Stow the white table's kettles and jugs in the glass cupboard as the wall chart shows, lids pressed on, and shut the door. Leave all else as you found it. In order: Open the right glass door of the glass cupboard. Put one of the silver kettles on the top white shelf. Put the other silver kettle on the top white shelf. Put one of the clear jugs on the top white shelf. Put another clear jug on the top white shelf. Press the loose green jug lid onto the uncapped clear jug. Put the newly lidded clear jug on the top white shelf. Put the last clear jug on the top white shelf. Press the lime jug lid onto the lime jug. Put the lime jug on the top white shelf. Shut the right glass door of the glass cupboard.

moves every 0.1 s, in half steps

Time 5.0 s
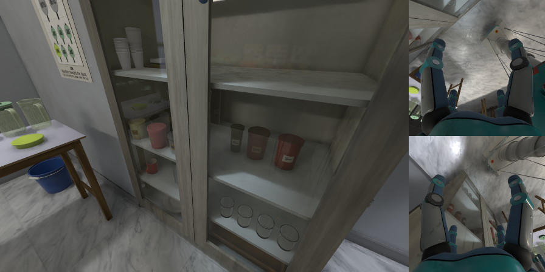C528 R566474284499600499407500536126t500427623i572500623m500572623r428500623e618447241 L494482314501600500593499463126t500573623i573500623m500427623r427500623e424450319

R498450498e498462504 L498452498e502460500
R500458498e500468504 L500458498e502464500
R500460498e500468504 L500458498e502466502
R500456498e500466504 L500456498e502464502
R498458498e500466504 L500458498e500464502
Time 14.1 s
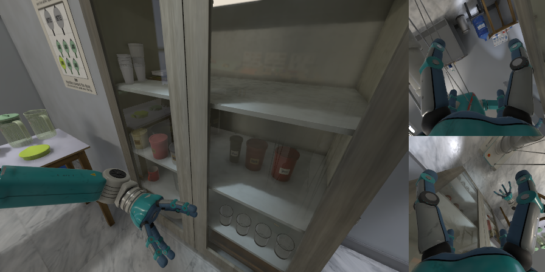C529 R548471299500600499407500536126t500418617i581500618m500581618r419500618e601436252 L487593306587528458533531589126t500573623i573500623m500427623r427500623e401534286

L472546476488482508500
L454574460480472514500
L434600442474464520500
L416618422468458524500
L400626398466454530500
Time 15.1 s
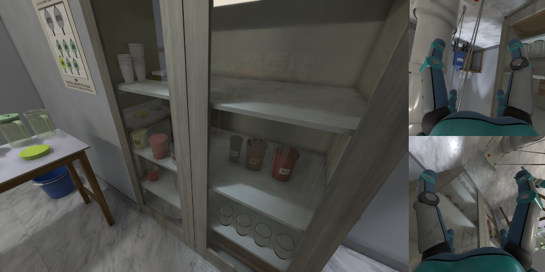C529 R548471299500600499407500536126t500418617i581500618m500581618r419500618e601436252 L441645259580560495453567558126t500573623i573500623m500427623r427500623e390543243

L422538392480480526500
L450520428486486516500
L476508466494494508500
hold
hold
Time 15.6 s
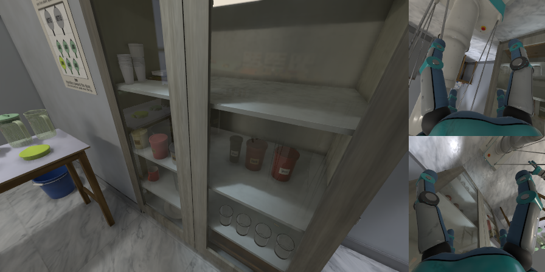C529 R548471299500600499407500536126t500418617i581500618m500581618r419500618e601436252 L428651242572570497438565544126t500573623i573500623m500427623r427500623e388542234

hold
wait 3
L500498502
hold
hold
hold
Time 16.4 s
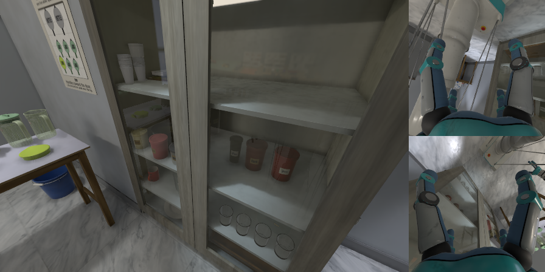C529 R548471299500600499407500536126t500418617i581500618m500581618r419500618e601436252 L428651242572570497439565545126t500573623i573500623m500427623r427500623e388542234

B499500502
B497500508
B495500517
L500498498 B492500527
B490501535
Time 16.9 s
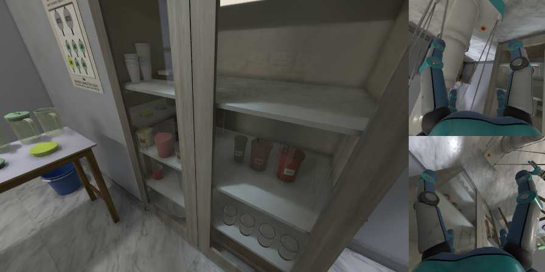C529 R546471299500600499406500535126t500418617i581500618m500581618r419500618e600436252 L428651241572570498438565544126t500573623i573500623m500427623r427500623e388542232

R496496496 B487501542
B484502550
L500498500 B482503560
R498498500 B481503569
B479504578
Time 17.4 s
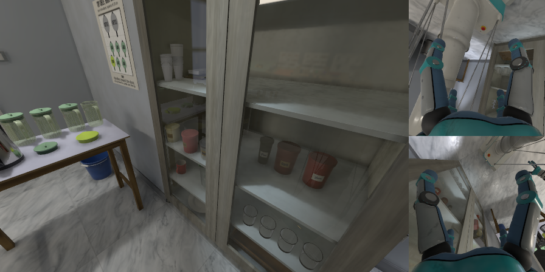C528 R544471300500600499406500534126t500418617i581500618m500581618r419500618e598436254 L426652240572570499438565543126t500573623i573500623m500427623r427500623e387543232

L498498498 B477504588
L500498498500498500500 B475505598
L500496496 B475506606
B475507610
R498498502 B475507614
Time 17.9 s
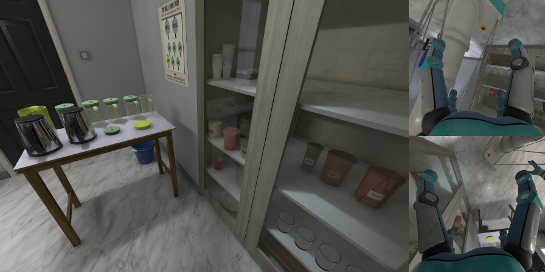C528 R544471300500600499406500533126t500418617i581500618m500581618r419500618e599436256 L427652239572570500437565542126t500573623i573500623m500427623r427500623e387542229

R498498502500498500500 B474507616
B474508616
L500498498 B474509614
B475511614
B475511613
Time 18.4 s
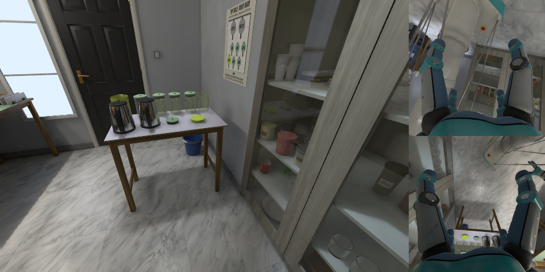C528 R545471298500600499405500532126t500418617i581500618m500581618r419500618e600436254 L428652236572570500436565542126t500573623i573500623m500427623r427500623e389542227

B476512610
B476513605
B477515599
L500498502 B479516594
B481516589
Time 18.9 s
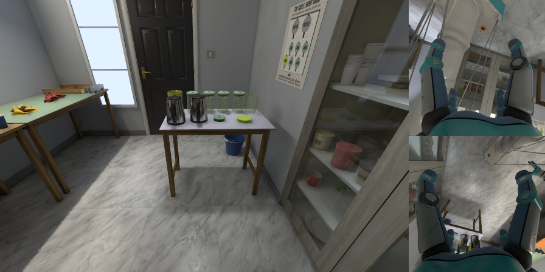C528 R548466302500600499405500532126t500418617i581500618m500581618r419500618e603431258 L431647241572570500437565542126t500573623i573500623m500427623r427500623e392538232

B482517582
B483518574
B485519565
B488520555
R502500500500502500500 L500498502 B491521543
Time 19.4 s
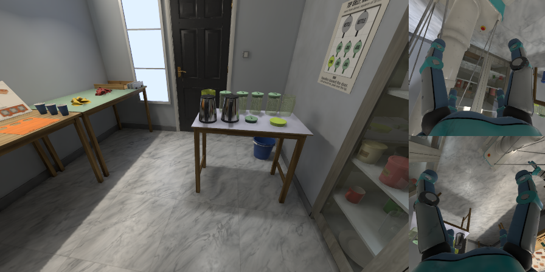C528 R543471300500600500406500533126t500418617i581500618m500581618r419500618e597437255 L425652241572570499437565543126t500573623i573500623m500427623r427500623e386543232

B493521526
R504498500 L502498502500502500500 B496522512
B501522506
B507523497
L500498504 B514523485
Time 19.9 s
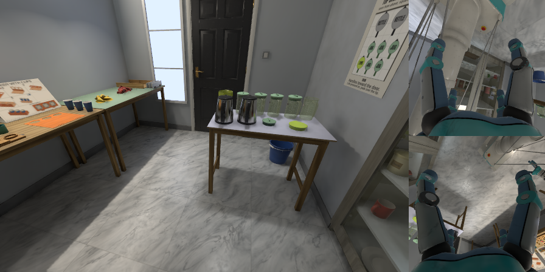C529 R546470300500600500407500536126t500418617i581500618m500581618r419500618e600435255 L427651243572570498438565544126t500573623i573500623m500427623r427500623e388542235

R504500506 B520522479
B526521479
B533521479
B539520479
R500498502 B545519480
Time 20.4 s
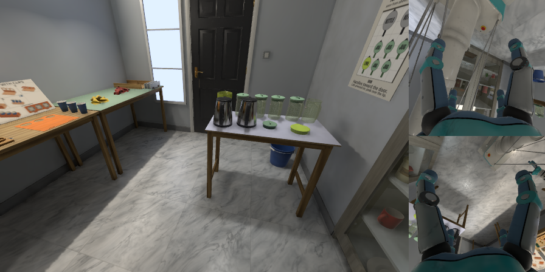C529 R548472301500600500406500535126t500418617i581500618m500581618r419500618e602438256 L430653244572570498438565544126t500573623i573500623m500427623r427500623e390544235

B550518480
B554517480
B559516480
B563515480
B566514479
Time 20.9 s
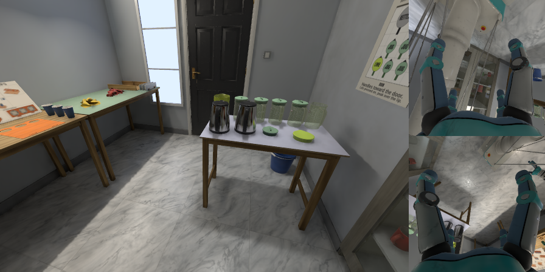C529 R547472300500600500407500537126t500418617i581500618m500581618r419500618e600437254 L427653245572570497439565545126t500573623i573500623m500427623r427500623e388543237

B568513480
B570512480
B572511480
B573510479
B573509479
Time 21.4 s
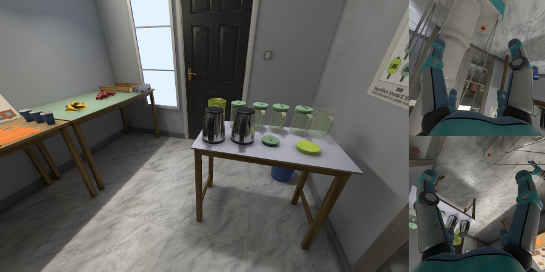C528 R548470299500600500407500536126t500418617i581500618m500581618r419500618e603435256 L429651242572570497438565545126t500573623i573500623m500427623r427500623e390542238

B572507480
R500498498 B571506480
B570505480
B568504480
B565503481
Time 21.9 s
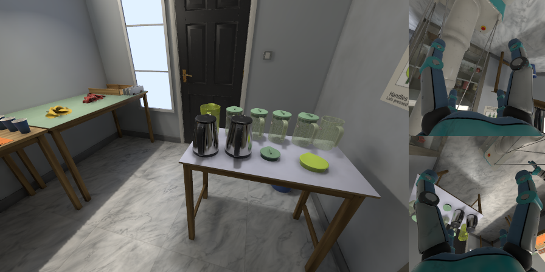C528 R548470300500600499407500537126t500418617i581500618m500581618r419500618e601435253 L428651245572570496439565545126t500573623i573500623m500427623r427500623e388542237

B562502481
L500498498 B559502481
B555501483
B549500484
B544500485
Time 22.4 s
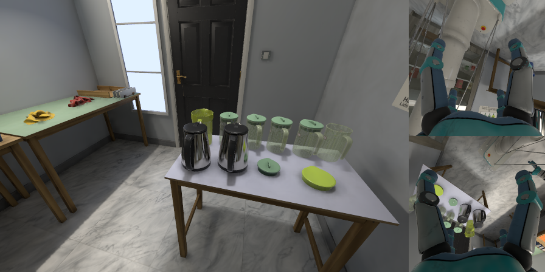C529 R548471300500600499406500535126t500418617i581500618m500581618r419500618e601436253 L429652242572570498438565544126t500573623i573500623m500427623r427500623e389543233

B539499487
B533499488
B527499489
B521499490
B514498491
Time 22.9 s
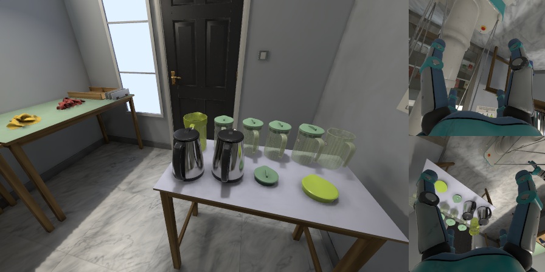C528 R549472296500600499407500538126t500418617i581500618m500581618r419500618e602437249 L429652241571570496439565545126t500573623i573500623m500427623r427500623e389543235

B508498494
hold
hold
hold
hold
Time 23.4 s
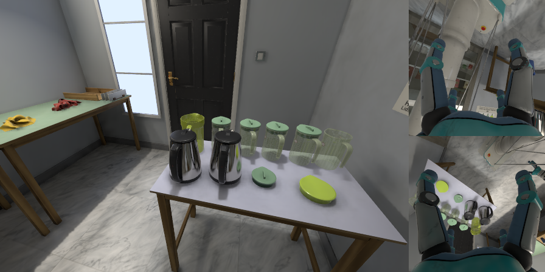C528 R547472298500600500407500536126t500418617i581500618m500581618r419500618e600437251 L428653242572570497439565545126t500573623i573500623m500427623r427500623e388544234

hold
B500500500 E493496
E472485
E440469
E406452
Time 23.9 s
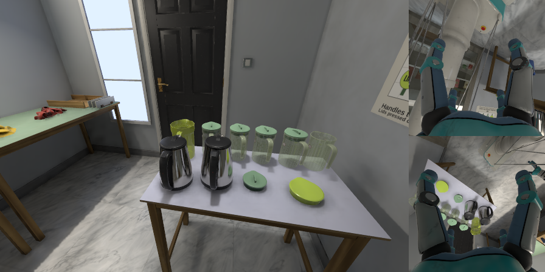C527 R544472301500600499405500531126t500418617i581500618m500581618r419500618e600437257 L428653237572570501436565541126t500573623i573500623m500427623r427500623e389543227

E378438
E360429
E355426
E363430
E384441
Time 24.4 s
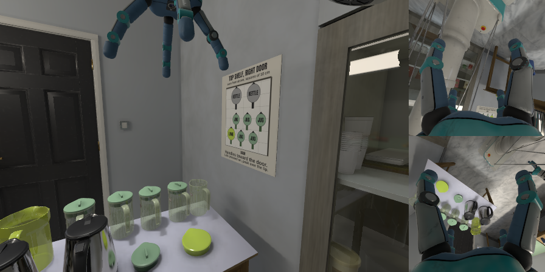C507 R490480313500600499406500465126t500418617i581500618m500581618r419500618e561445314 L439660192555570545424565492126t500573623i573500623m500427623r427500623e414551159

E415457
hold
hold
hold
hold
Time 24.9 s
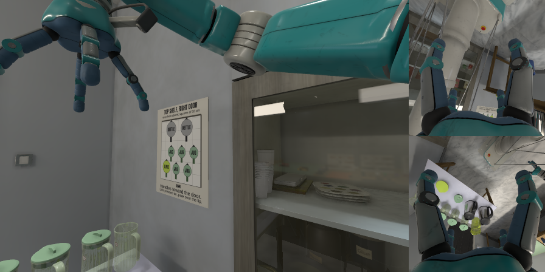C496 R458483303500600499425500434126t500418617i581500618m500581618r419500618e524448329 L454664171536570562432565466126t500573623i573500623m500427623r427500623e443554132

hold
hold
hold
E503504
E520523
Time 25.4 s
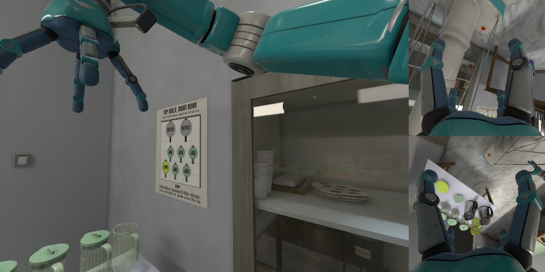C496 R458483303500600499425500434126t500418617i581500618m500581618r419500618e524448329 L454664171535570562432565466126t500573623i573500623m500427623r427500623e443554132

E548554
E579588
E601612
E608621
E599611
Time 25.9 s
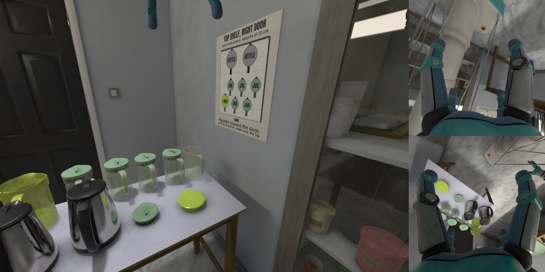C517 R482475312500600499408500462126t500418617i581500618m500581618r419500618e553440316 L436656189554570547425565490126t500573623i573500623m500427623r427500623e412546155

E575584
hold
hold
hold
hold
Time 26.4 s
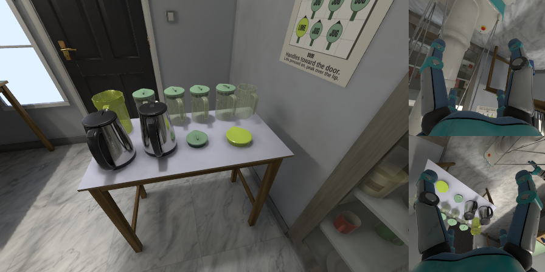C538 R516465315500600499400500493126t500418617i581500618m500581618r419500618e584430296 L432645213566570528425565514126t500573623i573500623m500427623r427500623e400536189

hold
hold
hold
B500500499
B500500496
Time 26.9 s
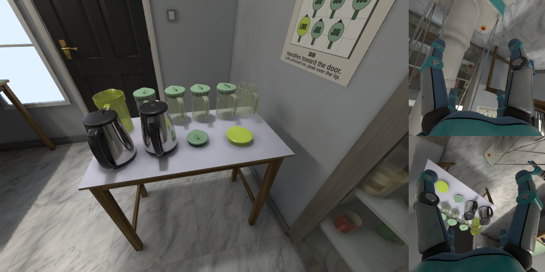C538 R516465315500600499400500493126t500418617i581500618m500581618r419500618e584430295 L432645213566570528425565514126t500573623i573500623m500427623r427500623e399536189

B501500491
B502500484
B503500477
B503499472
R502498500 B504498468
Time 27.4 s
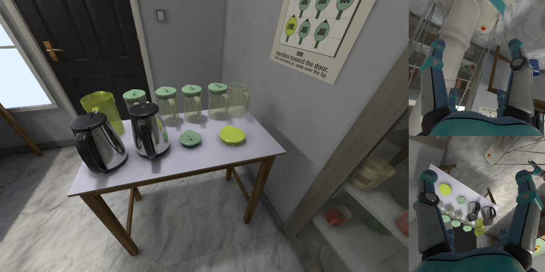C538 R517465315500600499400500494126t500418617i581500618m500581618r419500618e585430295 L432645214566570527426565515126t500573623i573500623m500427623r427500623e399536191

B505498463
B505497457
B505496454
L500498500 B506495450
B507494447
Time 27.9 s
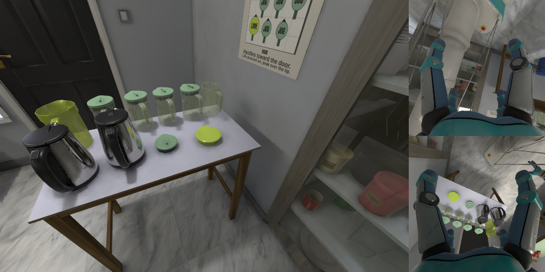C538 R514469315500600499400500494126t500418617i581500618m500581618r419500618e584434294 L430650213566570528425565515126t500573623i573500623m500427623r427500623e396540192

R502498502 B508493443
R502498500 B508492439
B509491437
B510489435
B511488433
